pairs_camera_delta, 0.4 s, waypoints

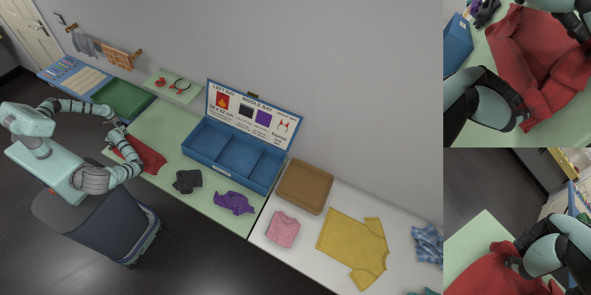R -734 -10 1633, -2 55 83, -86 -43 27, 2, tips 12 33 103, 16 48 105, 2 49 104. L -679 -90 1687, -2 55 83, -86 -43 27, 2, tips 13 -34 103, 15 -48 104, 4 -49 104. Base. Camera 1385, 1 -56 -83

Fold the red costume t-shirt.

R: position x=+16 y=-15 z=-43 rotation rx=+1.7 ry=-2.6 rz=+1.2 grip=-2 thumb thumb_x=+5 thumb_y=+26 thumb_z=-14 index index_x=+1 index_y=-19 index_z=-9 middle middle_x=+1 middle_y=-8 middle_z=-4 | L: position x=+16 y=-17 z=-42 rotation rx=+0.8 ry=-0.8 rz=+0.5 grip=-2 thumb thumb_x=+4 thumb_y=-25 thumb_z=-14 index index_x=+2 index_y=+19 index_z=-9 middle middle_x=+0 middle_y=+9 middle_z=-4 | base forward=+0 left=+0 turn_left=+0.0
